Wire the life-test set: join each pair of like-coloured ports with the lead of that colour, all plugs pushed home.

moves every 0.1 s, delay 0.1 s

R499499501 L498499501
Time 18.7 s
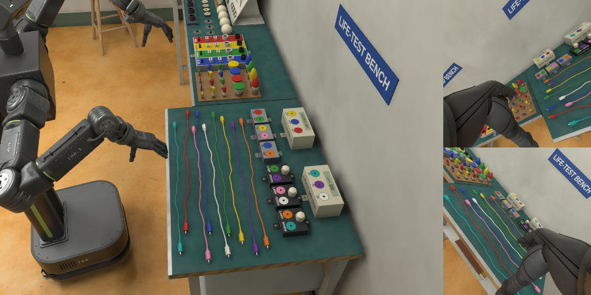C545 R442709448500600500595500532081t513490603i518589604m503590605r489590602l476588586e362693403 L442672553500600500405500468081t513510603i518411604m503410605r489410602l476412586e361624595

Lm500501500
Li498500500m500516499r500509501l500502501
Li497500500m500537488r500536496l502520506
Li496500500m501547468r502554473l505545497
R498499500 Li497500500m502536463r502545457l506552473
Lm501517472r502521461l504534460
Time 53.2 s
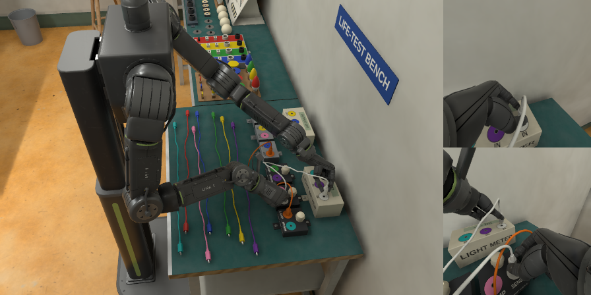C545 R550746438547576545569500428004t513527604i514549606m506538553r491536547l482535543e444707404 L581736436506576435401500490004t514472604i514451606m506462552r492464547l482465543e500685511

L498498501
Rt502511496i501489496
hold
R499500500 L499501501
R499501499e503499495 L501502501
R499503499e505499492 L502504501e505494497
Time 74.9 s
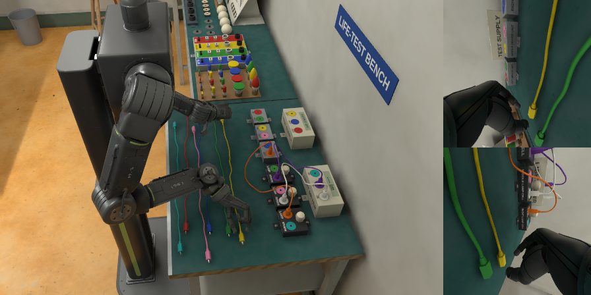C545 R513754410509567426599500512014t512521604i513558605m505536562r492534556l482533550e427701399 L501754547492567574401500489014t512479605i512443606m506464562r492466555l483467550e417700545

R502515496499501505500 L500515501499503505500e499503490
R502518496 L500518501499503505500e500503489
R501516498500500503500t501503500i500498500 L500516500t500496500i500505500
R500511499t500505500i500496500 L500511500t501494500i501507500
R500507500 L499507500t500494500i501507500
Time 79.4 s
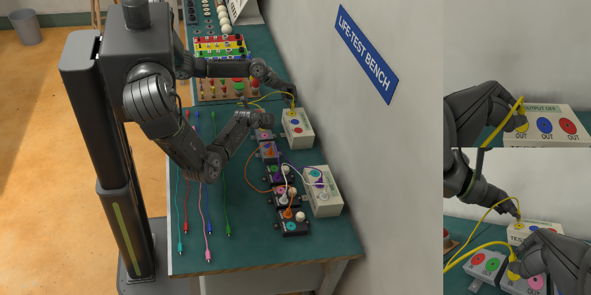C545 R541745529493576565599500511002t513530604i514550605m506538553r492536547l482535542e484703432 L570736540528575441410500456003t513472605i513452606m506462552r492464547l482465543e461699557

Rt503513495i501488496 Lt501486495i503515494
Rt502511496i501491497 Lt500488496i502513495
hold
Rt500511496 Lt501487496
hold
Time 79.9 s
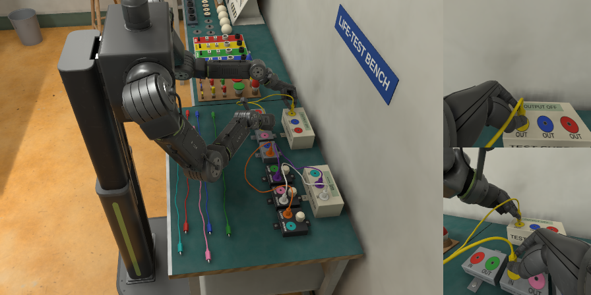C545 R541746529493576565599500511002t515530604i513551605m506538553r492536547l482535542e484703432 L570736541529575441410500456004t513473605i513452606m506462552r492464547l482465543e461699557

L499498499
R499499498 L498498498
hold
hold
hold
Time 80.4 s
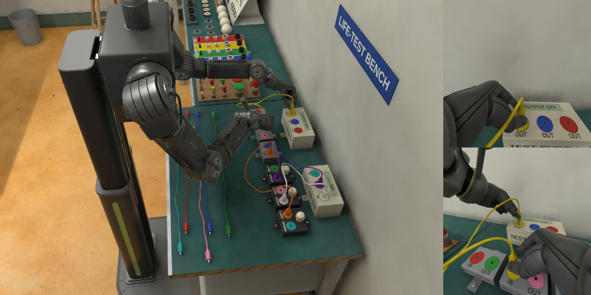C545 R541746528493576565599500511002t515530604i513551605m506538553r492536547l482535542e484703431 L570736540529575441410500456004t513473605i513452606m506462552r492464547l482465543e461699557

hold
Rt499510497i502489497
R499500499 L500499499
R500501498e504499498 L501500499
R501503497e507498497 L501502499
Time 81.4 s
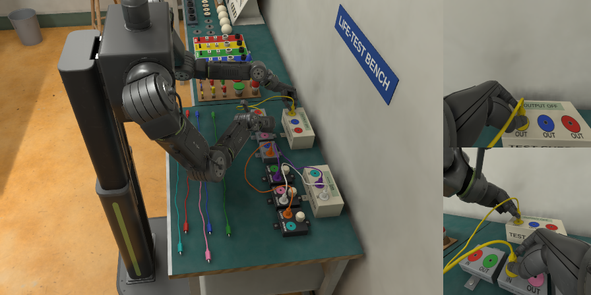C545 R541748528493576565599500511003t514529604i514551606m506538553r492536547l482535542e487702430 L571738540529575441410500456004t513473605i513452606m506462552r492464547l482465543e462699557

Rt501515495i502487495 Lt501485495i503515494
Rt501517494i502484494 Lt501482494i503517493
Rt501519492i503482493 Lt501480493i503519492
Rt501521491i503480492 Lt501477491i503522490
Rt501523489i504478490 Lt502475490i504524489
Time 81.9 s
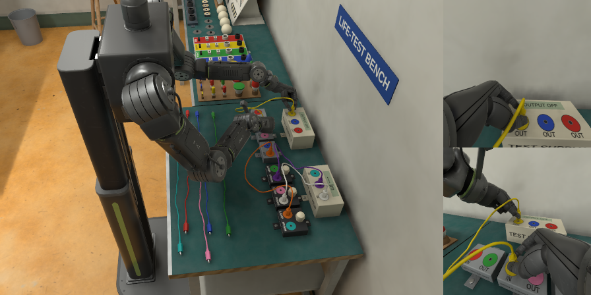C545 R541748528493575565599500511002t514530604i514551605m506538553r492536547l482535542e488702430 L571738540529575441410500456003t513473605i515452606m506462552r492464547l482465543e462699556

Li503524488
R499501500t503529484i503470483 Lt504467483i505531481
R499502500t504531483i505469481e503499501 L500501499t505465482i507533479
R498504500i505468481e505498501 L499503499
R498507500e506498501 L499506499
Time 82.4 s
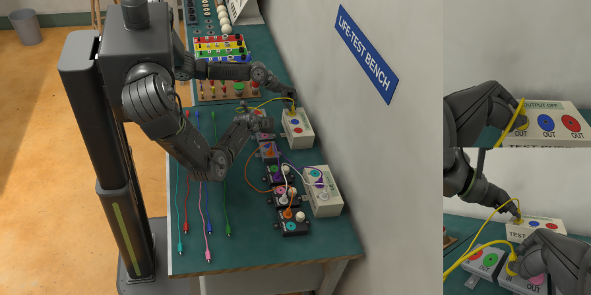C545 R541748528493575565599500511001t513531604i514550605m506538553r492536547l482535542e488702430 L571738540529575441410500456002t513472605i514453606m506462552r492464547l482465543e462699556

R498509499e505498501 L498508499
R498510499e504498502 L499509498
R499510499e503498502 L498509498
Re502499502 Lt501466481
hold
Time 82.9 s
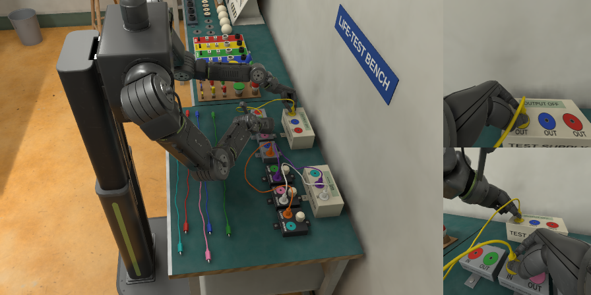C545 R541750528493575566599499511001t515530604i514550605m506538553r492536547l482535542e490700430 L571740540529575441410501456002t515472605i513453606m506462552r492464547l482465543e463699556

hold
Lt502465482i507534479
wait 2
R498506498
R499505498
R499507498
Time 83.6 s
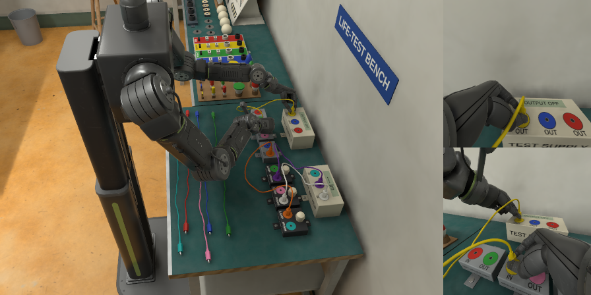C545 R541750528493575566599499511001t516530604i514550605m506538553r492536547l482535542e491700430 L571740540529575441410501456002t515472605i514452606m506462552r492464547l482465543e463700556

R499510499
R498510499
hold
hold
R498510498
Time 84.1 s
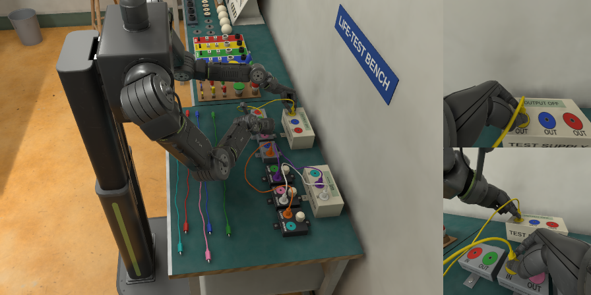C545 R541750528493575566599499511001t517531604i514550605m506538553r492536547l482535542e490700430 L571740540529575441410501456002t515471605i514452606m506462552r492464547l482465543e463699556

R498511498
R498512498
hold
hold
hold
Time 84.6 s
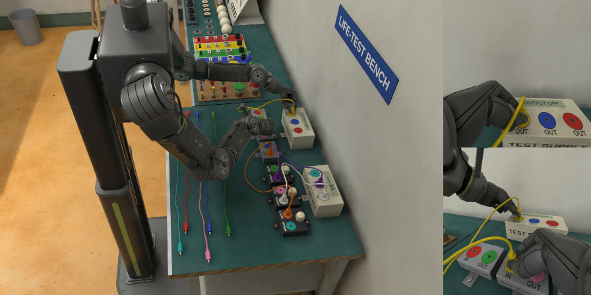C545 R541751528493575566599499511000t517531604i514550605m506538553r492536547l482535542e490701430 L571740540529575441410501456002t515471605i514452606m506462552r492464547l482465543e462700556

R498504499 L499505498
R498501499t500524489i504475488 L499506498
R498500499t500509497i501491497
R498500499t500499500i501500500
R498500499t500499500i500501500 L499502497
R499499499t500498500i500501500 L499500497t502465481i507534479
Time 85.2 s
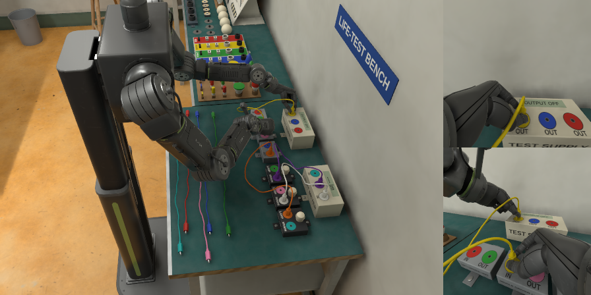C545 R541751528493576565599500511004t517530604i514553606m506538553r492536547l482535542e490701430 L571740540529575441410500456002t515472605i514452606m506462552r492464547l482465543e462700556

R499495496t500497500 L499499497t501473487i505526486m500500502r500500501l500500501
R500490492t500496500i500502499 L499498497t499491496i501507496m500501506r500502505l501502503
R500482486i500502499 Lt498504499i499493499m500500506l500501504
R499475482500500499500 L498498498t498505500i499491500m499501507r500502506l500501503
R497465478496500496500t499498500m500499503r500500501l500499501e508498473 L497494502t498505500i499491500
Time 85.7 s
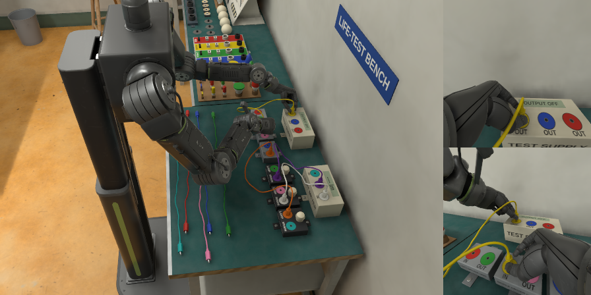C545 R541746524493576565599500510009t517526604i514556605m506538553r492536547l482535542e491701424 L571740540529575441410500456007t513475604i513448605m506463559r492466552l482466547e462700556

R495458475492501493500t497498500i499500500m500499506r500498505l500498504e509496474 L495489506i500495500m500501503r500500503l500500501
R492456470487502490500m500498506r500499504l500499503 L492482510t500501500i500499500m500500502l500500501
R488460465485502488500t497498501m500500505r500499503l500500504 L489475512501500500500i500501500l500500501
R484470458484503488500m500500504r500498503l501499503 L486467512505502499500l500500501
R481479453483503489500r500498503l501499503 L482461511511504498500l501501502
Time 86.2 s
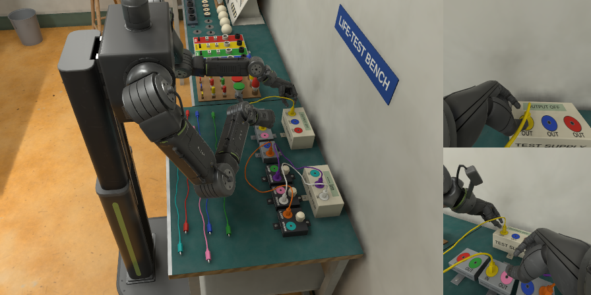C545 R538730512504585553599490509011t514523604i513556605m506536560r492534551l482534546e493700415 L568733544529576442410500456012t513478604i513443605m505464562r492466555l482466548e460699559

R480488450482504490500t499500500l501499502e494499471 L474463508516505496500
R479494449482505491500e486502473 L465471505520505496500
R479499449482505491500r500501501l500500501e471509477 L457482503522505497500l500500501
R479502450481505492500e455514482 L453491502524505498500
R479505450481506493500r500501501l500500501e438517488 L450499501524504500500
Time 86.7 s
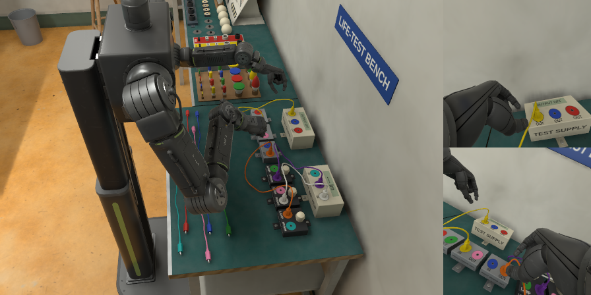C545 R529726488520594526597477507011t513523605i513556605m506536562r492533554l482533549e483703401 L553721548529589464408517466011t513477604i513444605m505464563r492466555l482467550e444695568

R479507449480507495500e429516493 L450504500524503501500
R480510449480507496500r500500501e427511496 L451507499524502501500
R480511449479507497500e433505496 L451509499524501502500
R481512450480507498500e440500496 L452511499524501503500
R481514450480507499500t500498500i500502501e443497497 L452513499524500505500t500502500i500499500
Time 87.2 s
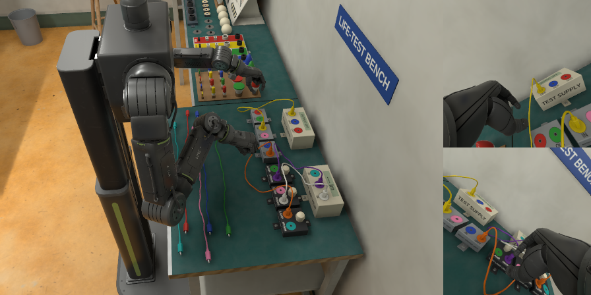C545 R522729468526597499596474506011t513523605i513556605m506536562r492533555l482533550e459707399 L534723550528596494407526475011t513477604i513444605m505464563r492466555l482467550e429693567

R482515450479507500500e444494500 L453514499524500506500
R482517450479506501500i500501500e444491504 L454516499524499507500
R482518451479506502500e445488508 L454519500523499508500
R482519451479506503500e448487512 L456522500523499508500
R483520451479505504500e453486514 L458525500522499509500
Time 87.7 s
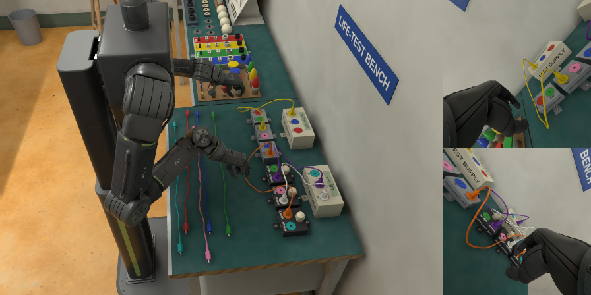C545 R513736444522592467597478504013t512521605i513557605m506536562r492533555l482533550e431703400 L512731552519593531404525484014t513479604i513443605m505464563r492466555l482467550e409691557

R484522451480504506500e464487509 L460528500522500510500
R484524452480504507500e471488508 L463531501522500512500
R485525454480504508500e481491503 L467534501521500513500
R486526459480503508500 L472536500521500513500
R489526466481502509500 L477535499519500514500
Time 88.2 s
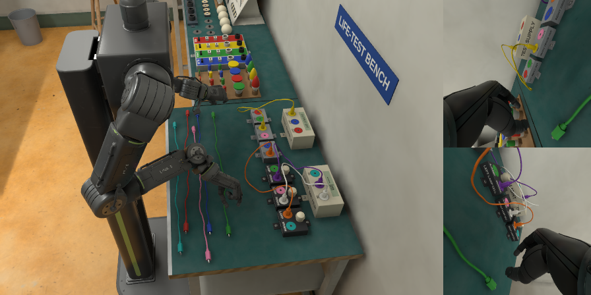C545 R506745425512581443599487503014t512521605i513557605m506536562r492533555l482533550e421698402 L497743553506582557402514490014t513479604i513443605m505464563r492466555l482467550e402690549

R493524477482502509500 L485531499517500513500
R496521486484501508500 L492524499514500512500
R498513494490501506500 L497515499510500508500
R499506498495500503500
L500502500
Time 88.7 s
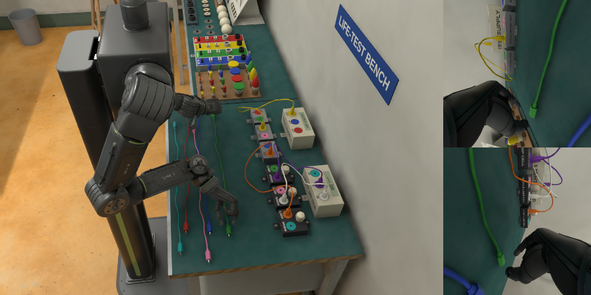C545 R503753417502567426600500503014t512521605i513557605m506536562r492533555l482533550e422700404 L491753554494567574400500492014t513479604i513443605m505464563r492466555l482467550e404694541

hold
L500500500
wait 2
R501501500 L501501500
R501501501 L501501501
R501501501
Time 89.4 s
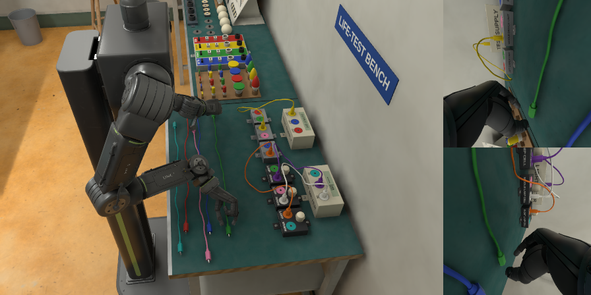C545 R503753417502567425600500503014t512521605i513557605m506536562r492533555l482533550e423700404 L491754554494567574400500492014t513479604i513443605m505464563r492466555l482467550e405695541

hold
hold
R501508497500496503500 L500508500499502503500
R501515495500493505500 L501515500499503505500
R501518495500493504500 L501518500499502505500
R500516497500496502500t500504500i499498500 L501516500500501503500t500497500i500502500
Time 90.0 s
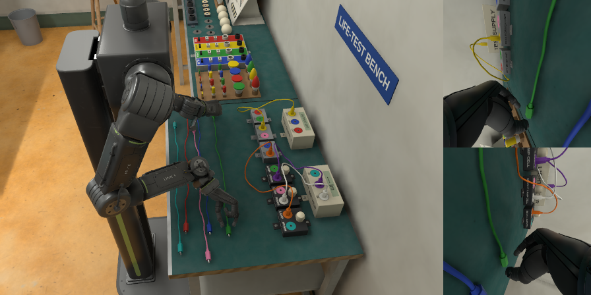C545 R504756416503567425600503507014t512521605i513557605m506536562r492533555l482533550e423700403 L491756554493567574400497493014t513479604i513443605m505464563r492466555l482467550e406695542

R500511499t500506500i500496500 L500511500t500495500i500504500
R500507500 L500507500t500495500
Rt500505500i500495500 Lt500496500i500504500
Rt500505500i500496500 Lt500496500i501505500
Rt500505500i501495500 Lt500496500
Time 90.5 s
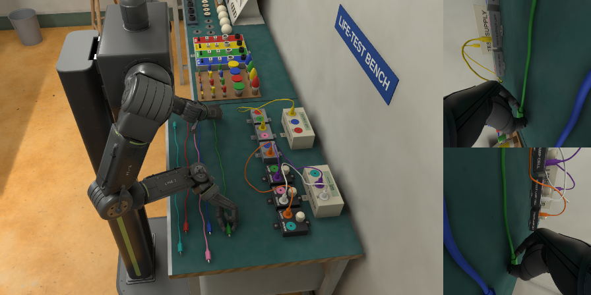C545 R504760415505566425599504510006t513527605i513554605m506536562r492533555l482533550e424700402 L492760554492567574400495494008t513474604i512445605m505464563r492466555l482467550e407696541

Rt500501500i500497500 Lt500496500i501506500
Rt501509497i502490497r500500499l500500499 Lt500496500i501507500
Rt502518493i503482493m500500498r500500498l500500498 Lt500496499i501507498
Rt503524489i505475489m500500497r500500497l501500498 Lt502487495i503515494m500500498r500500498l500500498
Rt503522490l501500498 Lt502479491i504523490m500500497
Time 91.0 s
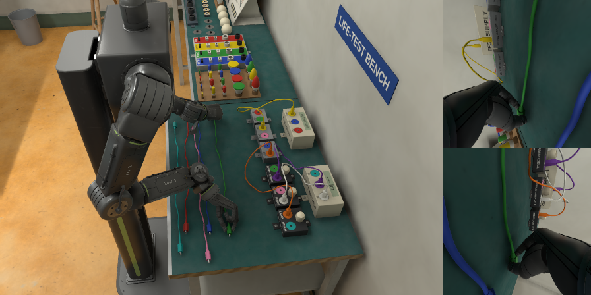C545 R504760416505567426599504510002t513530604i513553606m506536561r492533555l482533549e424700402 L492760554493567574400495494004t512471605i512446607m505464563r492466555l482467550e407696541

Ri505475489m500500497r500500498l501501498 Lt503479490i505525488r500500497l501500498
Rt502520491m500500497r500500498 Lt502480491i504525489m500500497l501499498
Rr500500498l500500498 Lm500500497r500500498
Rm500500497r500500498l500500498 Lr500500498l500500498
Lm500500497r500500498l500500498
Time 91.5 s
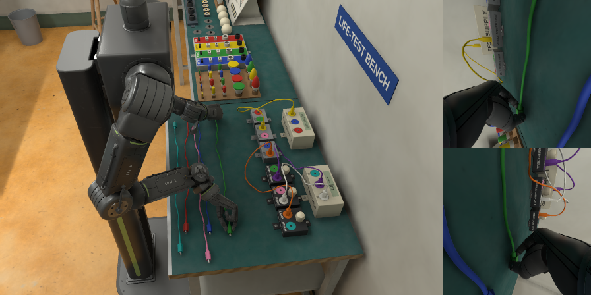C545 R504760416505566425599504510000t513532604i513553606m506537556r492533550l482533545e424700402 L492760554493567574400495494000t513468603i513447606m505463557r492466551l482466546e407697541

R500498500m500500498r500500498l500500498 L498500500
R500494501 L499495500m500500497r500500498l500500498
R501488503504501499500m500501498r500501498l500501499 L500488500496500498500
R503482505509502496500t501516494i503481492l500501499 L503481500492499494500t501482492i504523490m500500498r500499498l500499498
R506478509514503493500t500509497i502488496 L506477500488498491500t499488495i502516494m500499498
R508476512518504491500r499501499l500501499 L509476499486498489500t499492497i502512496
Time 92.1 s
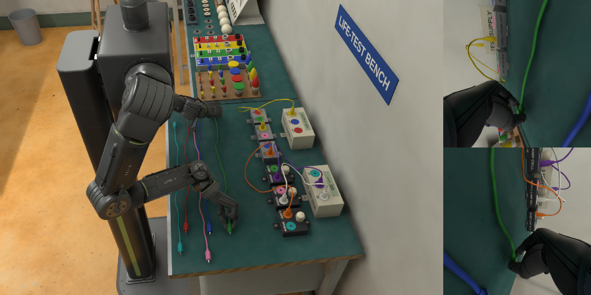C545 R505756417506571430600501509002t513530604i513551605m506537553r492534548l482534543e422699401 L492756554494571570400498494000t514468604i513448605m505463554r492466548l482466544e405694543

R510475515519506490500 L511476499485498489500r500499499l500499499
R511476517520507491500i502489496 L513476499485497489500e495492513
R512477518520507492500 L514477499484497489500i501511497
R513478518520507492500r500501500 L515478499484497489500
R514480519520507492500e501502507 L515478499484498490500
